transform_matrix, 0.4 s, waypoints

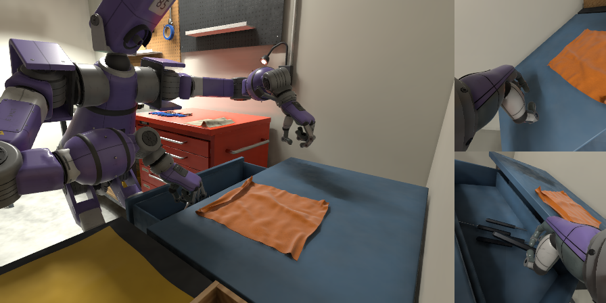R 374 34 807, -8 11 -99, 82 57 0, 1, tips 17 34 106, 20 57 108, 7 45 63, -10 42 56. L 559 306 962, 0 0 -100, -99 14 0, 15, tips 17 -25 106, 17 -68 108, 7 -44 75, -10 -40 66. Base. Camera 865 -380 1156, -62 73 -28, 76 65 1
right matrix: -0.564 0.822 -0.079 0.374 0.815 0.569 0.111 0.034 0.136 -0.002 -0.991 0.807; gripper: 0.001; thumb: 0.017 0.034 0.106; index: 0.020 0.057 0.108; middle: 0.007 0.045 0.063; ring: -0.010 0.042 0.056
left matrix: -0.139 -0.990 -0.002 0.559 -0.990 0.139 0.001 0.306 -0.001 0.002 -1.000 0.962; gripper: 0.015; thumb: 0.017 -0.025 0.106; index: 0.017 -0.068 0.108; middle: 0.007 -0.044 0.075; ring: -0.010 -0.040 0.066
base: 0.000 0.000 0.000

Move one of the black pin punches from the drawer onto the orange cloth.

right matrix: -0.340 0.937 -0.086 0.413 0.931 0.348 0.113 0.045 0.135 -0.041 -0.990 0.902; gripper: 0.000; thumb: 0.018 0.042 0.102; index: 0.021 0.048 0.103; middle: 0.007 0.044 0.063
left matrix: -0.139 -0.990 -0.001 0.559 -0.990 0.139 0.000 0.306 0.000 0.001 -1.000 0.963; gripper: 0.016
